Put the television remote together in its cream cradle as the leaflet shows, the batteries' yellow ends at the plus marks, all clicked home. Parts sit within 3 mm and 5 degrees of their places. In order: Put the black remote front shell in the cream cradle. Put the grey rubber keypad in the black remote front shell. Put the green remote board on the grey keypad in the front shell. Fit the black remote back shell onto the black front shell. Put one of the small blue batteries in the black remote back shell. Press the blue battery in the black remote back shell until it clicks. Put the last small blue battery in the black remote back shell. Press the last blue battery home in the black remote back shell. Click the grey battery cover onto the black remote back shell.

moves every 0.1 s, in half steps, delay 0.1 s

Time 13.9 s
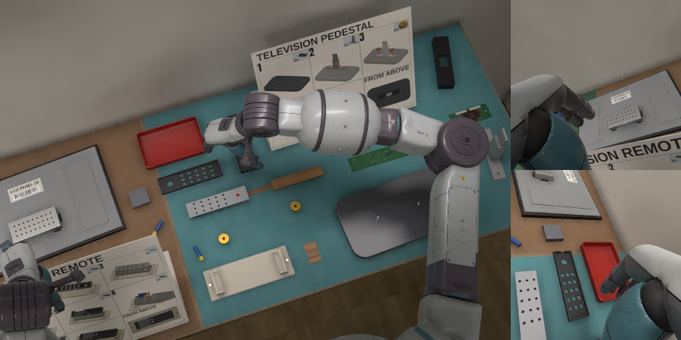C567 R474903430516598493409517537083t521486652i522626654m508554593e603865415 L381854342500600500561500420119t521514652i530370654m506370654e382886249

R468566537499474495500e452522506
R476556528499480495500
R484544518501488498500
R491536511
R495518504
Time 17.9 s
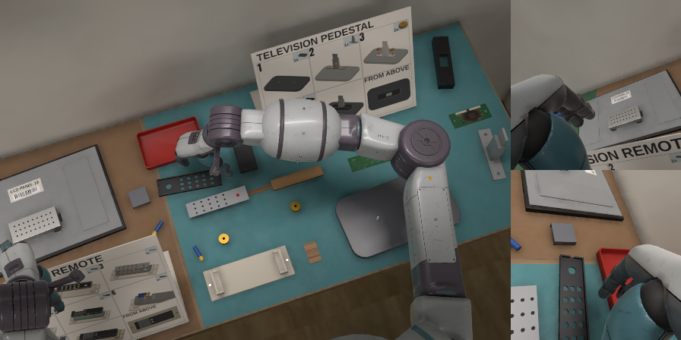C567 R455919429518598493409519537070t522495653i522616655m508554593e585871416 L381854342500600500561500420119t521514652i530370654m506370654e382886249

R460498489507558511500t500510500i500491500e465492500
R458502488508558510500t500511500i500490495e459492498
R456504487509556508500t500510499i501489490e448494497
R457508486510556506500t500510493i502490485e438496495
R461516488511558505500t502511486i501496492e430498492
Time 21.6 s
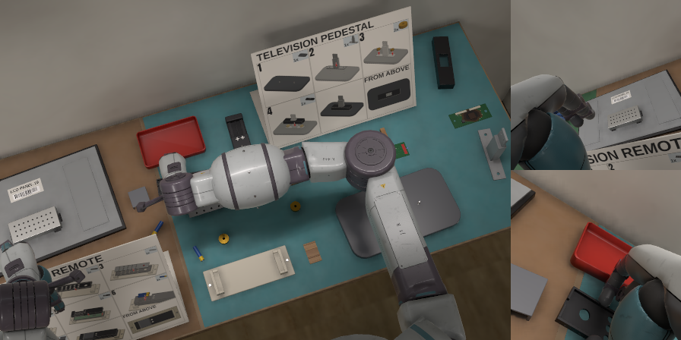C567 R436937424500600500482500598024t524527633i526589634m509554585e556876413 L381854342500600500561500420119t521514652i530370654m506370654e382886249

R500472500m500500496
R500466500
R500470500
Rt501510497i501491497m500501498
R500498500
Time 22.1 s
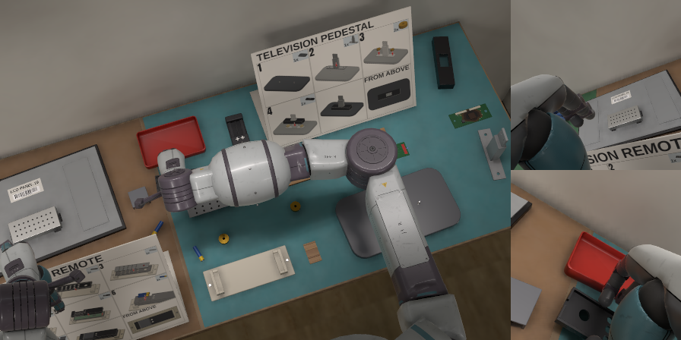C567 R436930424500600500482500598024t524527634i525589635m509554580e557874413 L381854342500600500561500420119t521514652i530370654m506370654e382886249

hold
hold
R503474495500492500500e512480503
R508452491500480500500e525470506
R520452482500464500500e550476510
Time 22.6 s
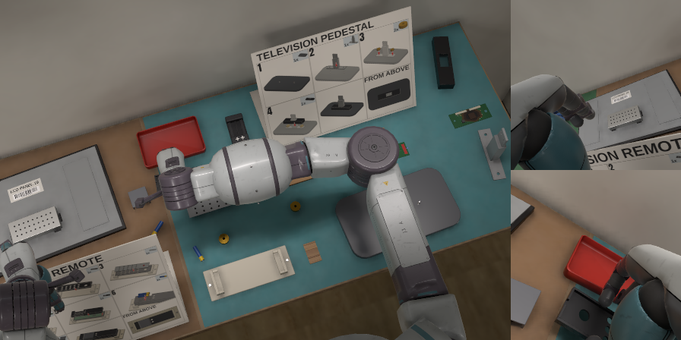C567 R436927423500600500477500597025t524527634i525589635m509555579e557872413 L381854342500600500561500420119t521514652i530370654m506370654e382886249

R529468471500448500500e570488512
R534480467499442502500e580496511
R535488465497440501500e579502508
R536490464497440501500e583504506
R539492463499440502500e578506503
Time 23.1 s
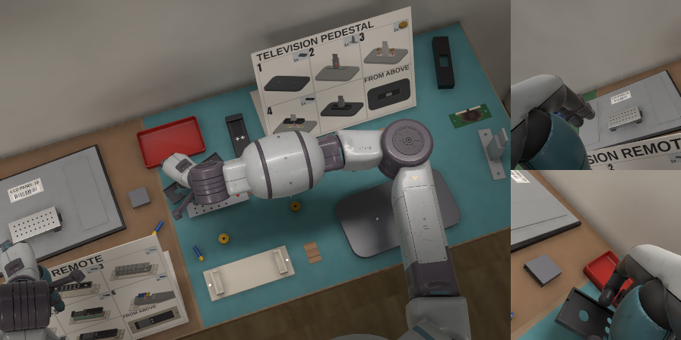C567 R445920415501600501433500574025t524527634i525589635m509555579e575869416 L381854342500600500560500420119t521514652i530370654m506370654e382886249

R539496463497442501500e574506501
R538498465497442501500e562508498
R536498464497440501500e556510497
R536500464497440501500e551510496
R536500464497440501500e547510496
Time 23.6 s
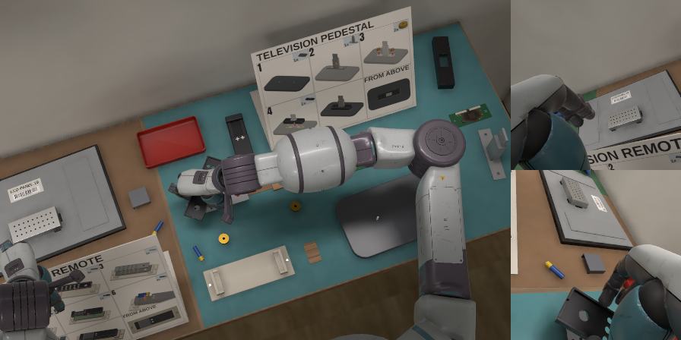C567 R455919405500600502404500527025t524527634i525589635m509555579e593870416 L381854342500600500561500420119t521514652i530370654m506370654e382886249

R536500464497440501500
R537500462498440499500
R537502462498440499500
R536502464497442498500
R536500464497442498500e503514499
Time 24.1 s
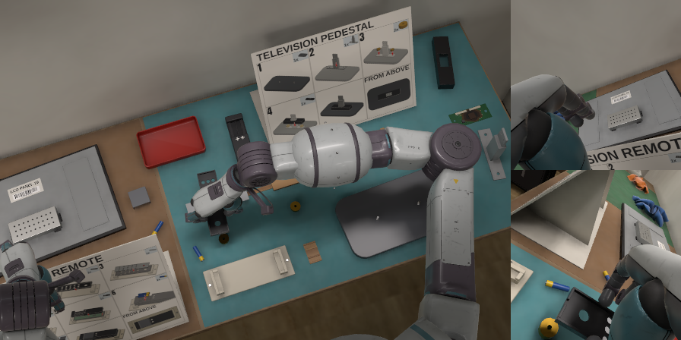C567 R465919394499600502404500472025t524527634i525589635m509555579e602874415 L381854342500600500561500420119t521514652i530370654m506370654e382886249

R537500462497440498500e500512500
R536500461498440499500e493516500
R535502462498440499500e487516502
R535502462498440496500e482514503
R535502462498440496500e475512503
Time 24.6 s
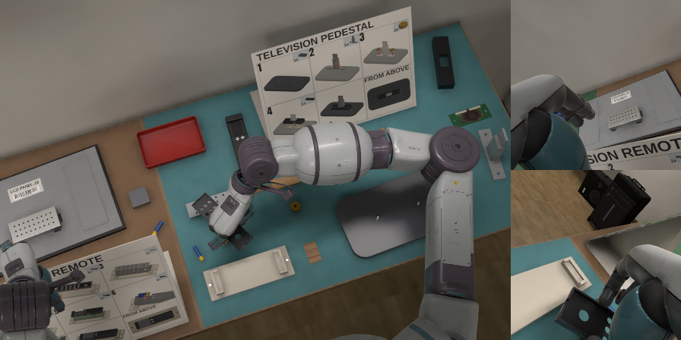C567 R476919384498600501434500425025t524527634i525589635m509555579e602877415 L381854342500600500561500420119t521514652i530370654m506370654e382886249

R536502461499440497500e470510503
R537504462499440497500e470510503
R537506462499440497500e470510503
R537508462499440497500e466510503
R535512462499440497500e461510502
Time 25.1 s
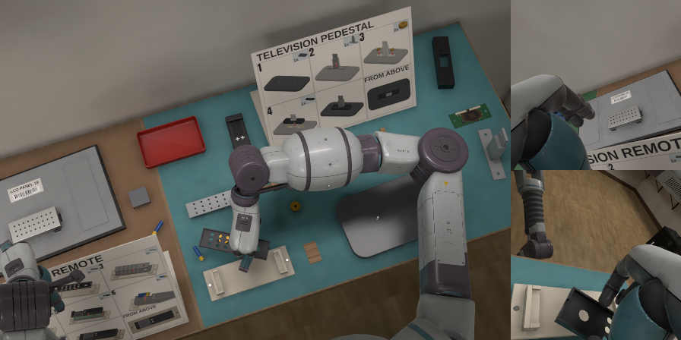C567 R486920374498600500484500401025t524527634i525589635m509555579e596880416 L381854342500600500561500420119t521514652i530370654m506370654e382886249

R531518465499440497500e461510502
R529526468499444497500e462512500
R520530479499462497500
R510530492499482497500
R502524497499492497500
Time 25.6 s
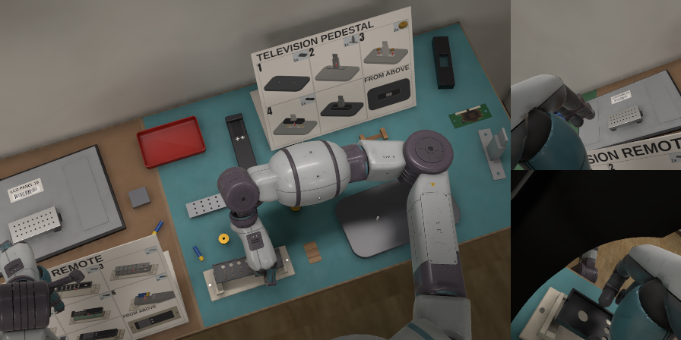C567 R493926367498600499529500404025t524527634i525589635m509555579e589884416 L381854342500600500561500420119t521514652i530370654m506370654e382886249

R500514500
R500504500501500498500
R500500500
hold
hold
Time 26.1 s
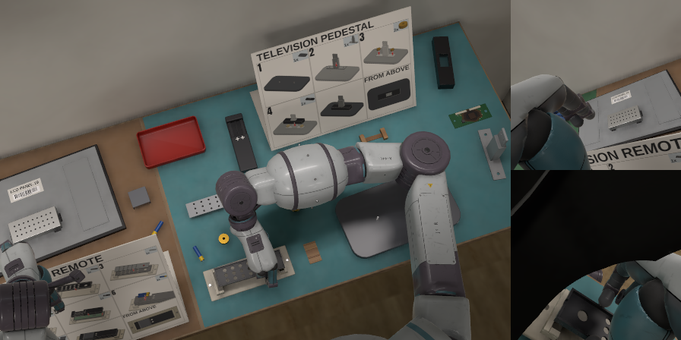C567 R493928366499600499531500405025t525527634i525589635m509555579e588886416 L381854342500600500561500420119t521514652i530370654m506370654e382886249

hold
hold
R498508496500498500500
R494516494500496500500
R495518497
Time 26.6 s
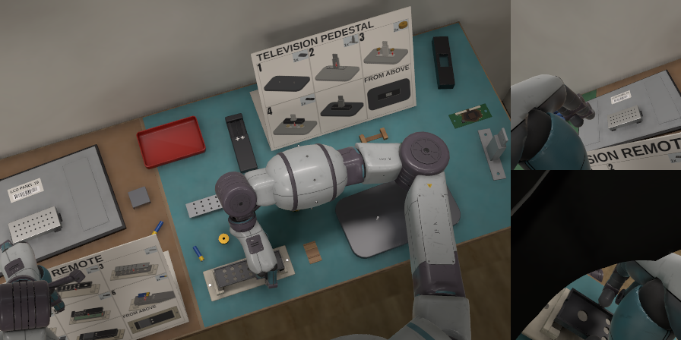C567 R493929366500600499532500405025t525527634i525589635m509555579e587886416 L381854342500600500561500420119t521514652i530370654m506370654e382886249

R498512499
R500508500
R500508500t500508497i501493498m500501500
R500506500t500503499i500498499
Rt500499500i500501500m500499500
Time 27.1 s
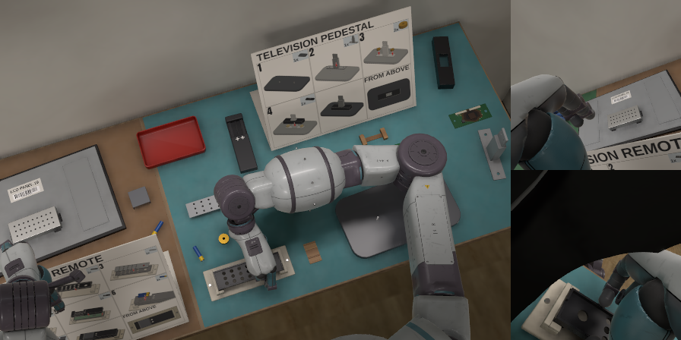C567 R492932366500600499533499405025t525527634i525589635m509555579e586888415 L381854342500600500561500420119t521514652i530370654m506370654e382886249

Rm500499500
Ri500501500
Rt500498500i500502500
Rt500496502i499504502
Rm500500503
Rt500498501m500500507
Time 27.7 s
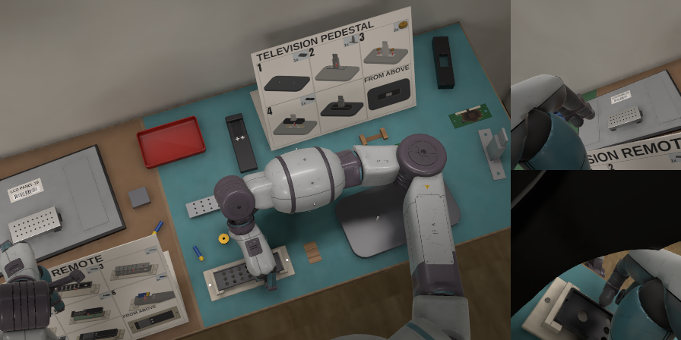C567 R492932366500600499533499405029t524524634i525592635m509555579e586888415 L381854342500600500561500420119t521514652i530370654m506370654e382886249

Rm500500507
Rm499500508
Rm499500507
hold
Rm500500503
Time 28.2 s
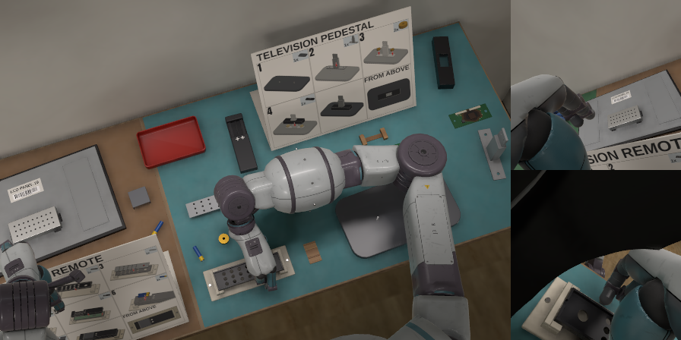C567 R492932366500600499533500405031t524522635i524594637m508554590e586888415 L381854342500600500561500420119t521514652i530370654m506370654e382886249

hold
R500494500
R500466500e498478503
R500434500t500502498i501499498e497462505
R500410500500502500500t499503500i500498500e495456504
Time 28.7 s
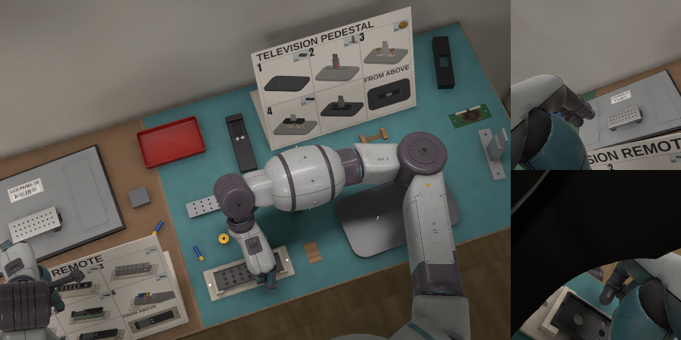C567 R492927366499600499532500405031t524522635i524594637m508554593e586886416 L381854342500600500561500420119t521514652i530370654m506370654e382886249

R500398500t499501499i500499499e495452504
R500392500500504500500t500500499e493448503
R500392500e492450502
R500392500499504497500e490448501
R500394500499504497500e488450500
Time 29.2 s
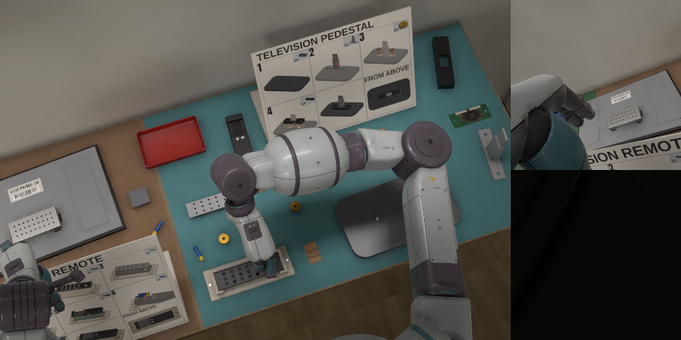C567 R493899366499600500530500405029t524524633i524592635m508554593e585873416 L381854342500600500561500420119t521514652i530370654m506370654e382886249

R500394500498504499500e483446497
R499392502e486444496
R497392505500504500500e483442494
R491398511e476446493
R476416535501504498500
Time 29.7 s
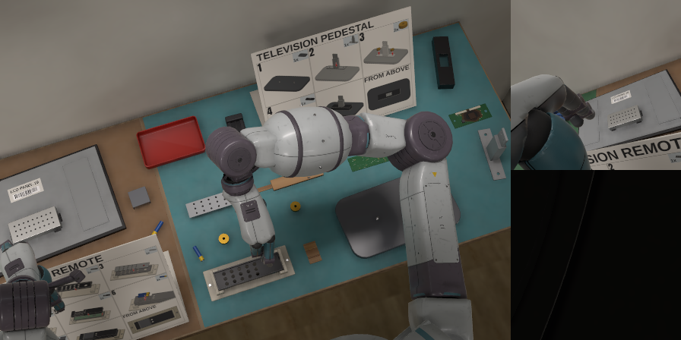C567 R492869367499600499526500403029t524524633i524592635m508554593e581858416 L381854342500600500561500420119t521514652i530370654m506370654e382886249

R460438562501504498500
R447462580500504500500e450480493
R441482588500504500500e449482492
R439496592501504498500e447482491
R439504592503504499500e456462485 Le500500500
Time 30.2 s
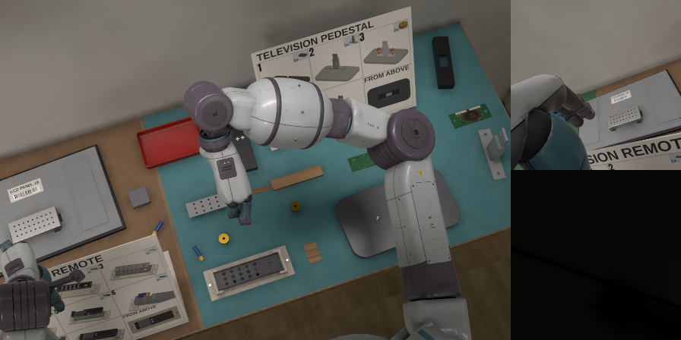C567 R480856385500600498523498403029t524524633i524592635m508554593e570850414 L381854342500600500561500420119t521514652i530370654m506370654e382886249

R440514590e460444481
R442524587503504502500e463448480
R450548575e461484488
R461572560504504500500e469518497
R478598536504504500500e495542509
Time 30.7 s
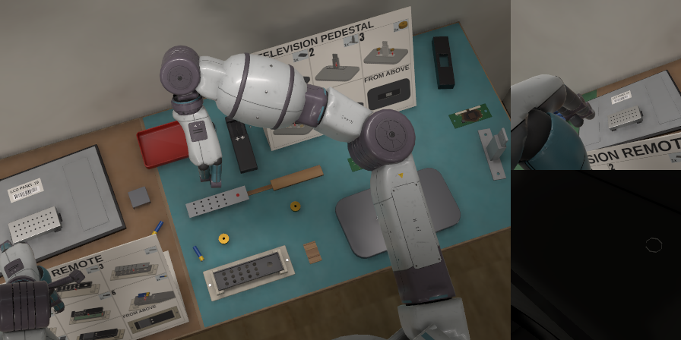C567 R465864407500600498520498402029t524524633i524592635m508554593e558841409 L381854341500600500561500420119t521514652i530370654m506370654e382886249

R492608514503504502500e515544514
R499612502502504501500e521550515
R500608500502504501500e522552514
R500612500502504501500e518556513
R500608500502504501500e517554510
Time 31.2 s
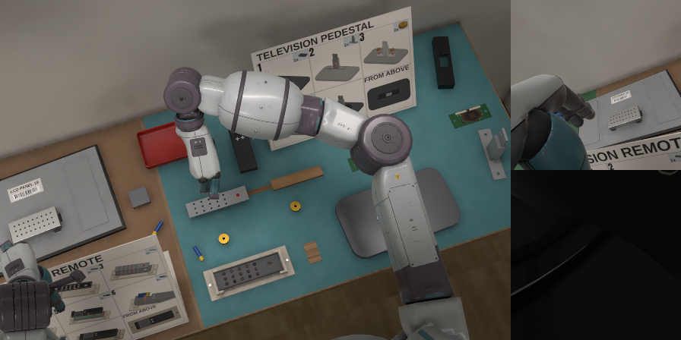C567 R463893410500600500516500401029t524524633i524592635m508554593e560853412 L381854342500600500561500420119t521514652i530370654m506370654e382886249

R500606500500504500500e512552507
R501604498500504500500e513548506
R500590500e510540503
R500574500499502502500e508534502
R500556500e506526501
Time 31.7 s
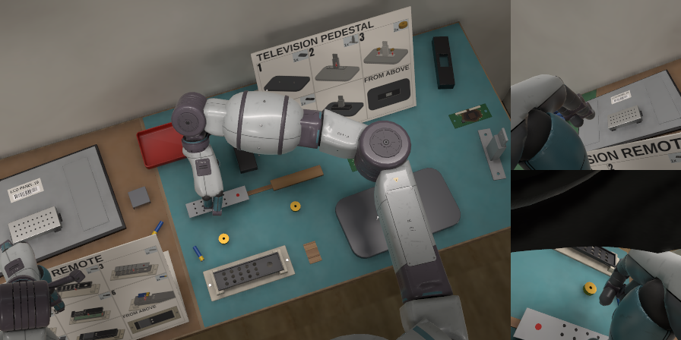C567 R463920410500600500513500401029t524524633i524592635m508554593e562867414 L381854342500600500561500420119t521514652i530370654m506370654e382886249

R503542499
R500522500
hold
hold
hold
R502508501501500498500
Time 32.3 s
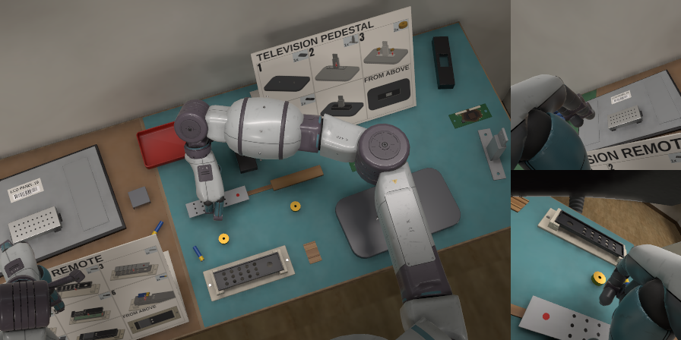C567 R463927410500600499512499401029t524524633i524592635m508554593e563871415 L381854342500600500561500420119t521514652i530370654m506370654e382886249

R503518502503500499500t500501500i500498500
R502526501
R500528500t500504500i501496499m500500498
R500526500t500502500i500499500m500500501
R500520500t500503499i500497499m501500500e500504500
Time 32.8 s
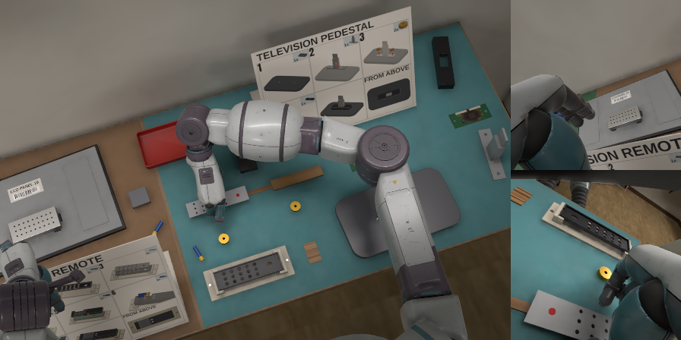C567 R463932410500600501512501401026t524525633i525590635m508554592e563874415 L381854342500600500561500420119t521514652i530370654m506370654e382886249

Rt499500500i500501500m500500501
Rt500499500
hold
Rt500503501i500496501
R500502500t500504501
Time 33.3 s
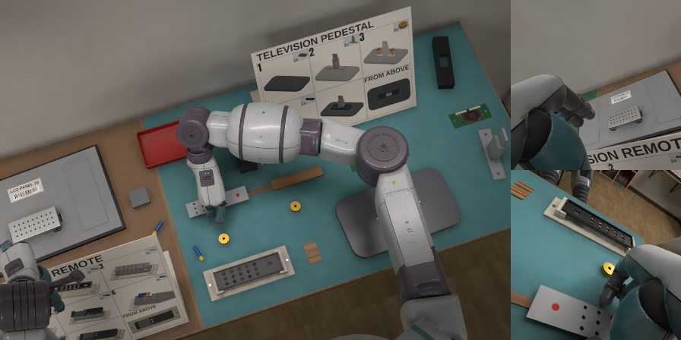C567 R463935410500600501512501401025t524527633i525590635m508554593e563874415 L381854342500600500561500420119t521514652i530370654m506370654e382886249

Rt500504500i500495500
Rt500501499i500499499
Rt500502499i500498499m500500498
Rt500503499i500497499m500500497
R500498500m500500497
R500494500i500497499m500500497
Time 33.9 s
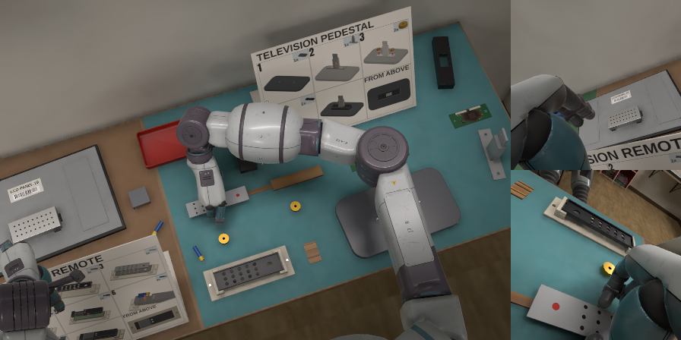C567 R463935410500600501512501401020t524530633i525585635m508554591e563874415 L381854342500600500561500420119t521514652i530370654m506370654e382886249

R500490500t500503499i500497499
R500484500m500500498
R500478500m500500497
R500470500m500500496
R500474500m500500496
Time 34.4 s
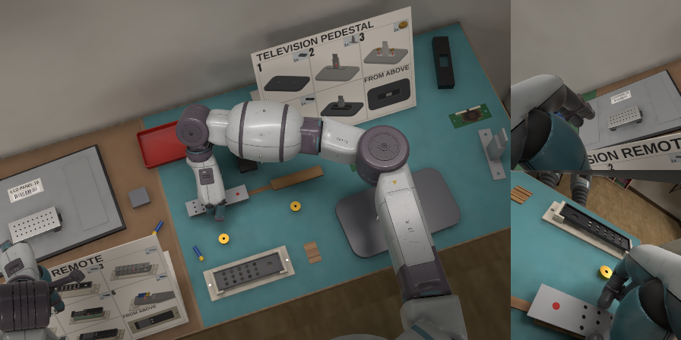C567 R463931410500600501512501401018t524531633i525585635m508554587e563873415 L381854342500600500561500420119t521514652i530370654m506370654e382886249

R500486500t500502500
Ri500497500
hold
Rm500500501
R501488494e504488500
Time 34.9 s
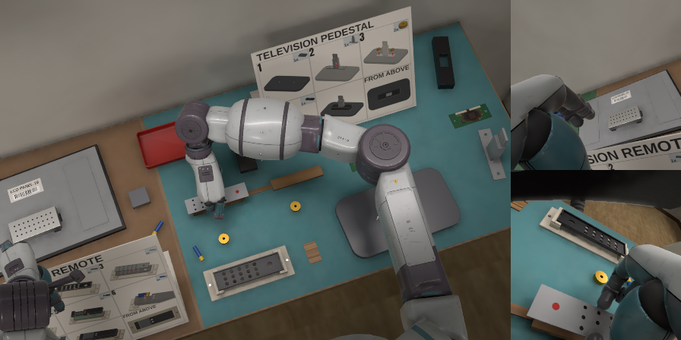C567 R463928410500600501512501401018t524531634i525584635m508554583e563872415 L381854342500600500561500420119t521514652i530370654m506370654e382886249

R507464485t500502499m500500502e506476501
R515454464e524476503
R528464435t500501499i500498499e539484505
R536480414i500499499m500500502e548496506
R539488409e546498505
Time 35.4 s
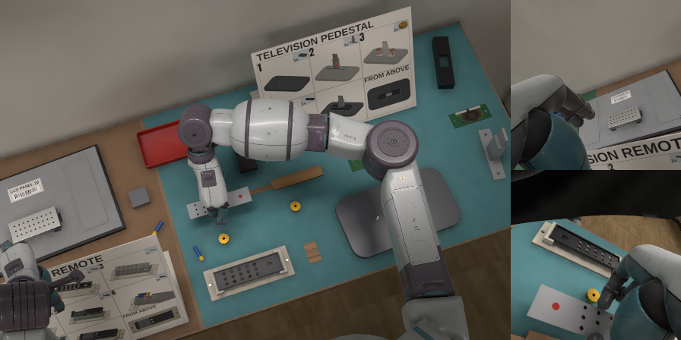C567 R467920402500600501512501401018t524531633i525584636m508554585e568867415 L381854342500600500561500420119t521514652i530370654m506370654e382886249

R539498409m500500503e545500504
R537500408497498501500m500500501e538500502
R537506408i500497499e534506502
R536510410t501502499m500500498e529508502
R533518422496500500500m500500497e525510501
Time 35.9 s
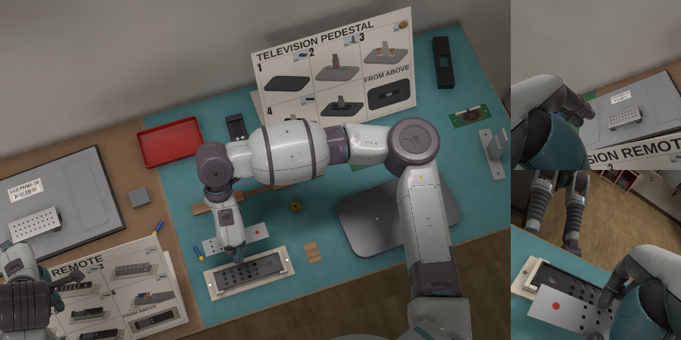C567 R477919377499600502513502401018t524531633i525585635m508554588e579867416 L381854342500600500561500420119t521514652i530370654m506370654e382886249

R527526437m500500497e518514501
R518532459m500501497e509518501
R509532482497500501500e509518501
R502524497
R500516500t499501500m500500501
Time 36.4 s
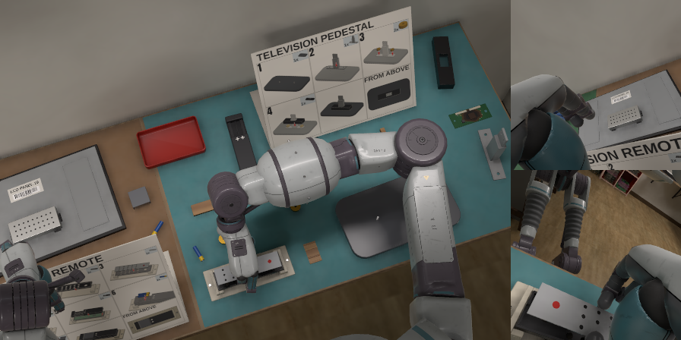C567 R484926363499600501513501401019t525531633i525585635m508555583e583870417 L381854342500600500561500420119t521514652i530370654m506370654e382886249

R498508499
R498504499
R500502500t500501499m500499501
hold
hold
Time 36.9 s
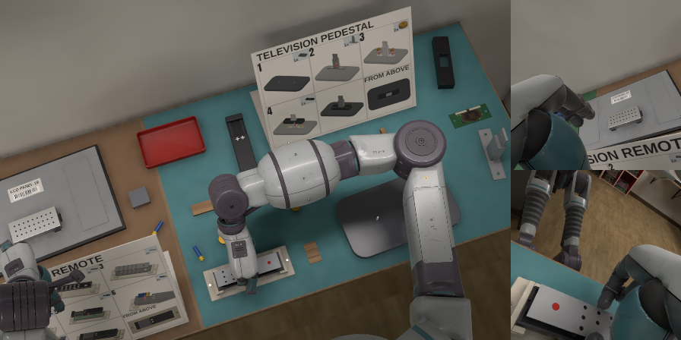C567 R484928363499600500513500401018t524531633i525585635m508555585e583871417 L381854342500600500561500420119t521514652i530370654m506370654e382886249

R501506498
R503514499
R503514499
R500508500
hold
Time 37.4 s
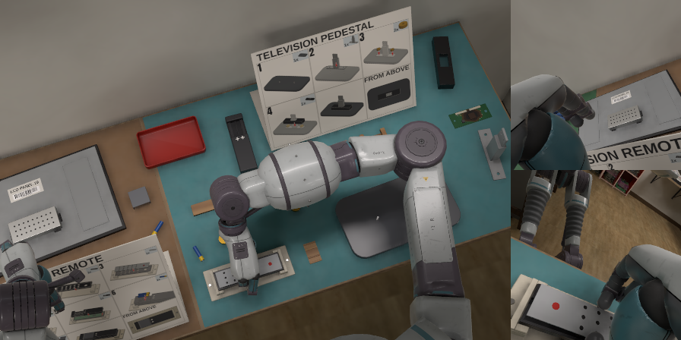C567 R484931363499600500513500401018t524531633i525585635m508554585e584873417 L381854342500600500561500420119t521514652i530370654m506370654e382886249

R500502500i500498500
Ri500499500
Rt500499500i500501500
hold
Rt500498500i500501500
